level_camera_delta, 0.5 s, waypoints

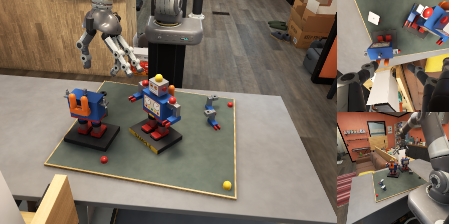R -197 429 795, -8 98 -20, 91 -1 -41, 77, tips 0 -51 176, 30 125 157, 0 49 178, -30 125 157. Base. Camera 752, 3 60 80, 100 -5 0

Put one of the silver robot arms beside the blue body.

R660512592510534494501t500499500i500500500m500500500r500500500 B500500500
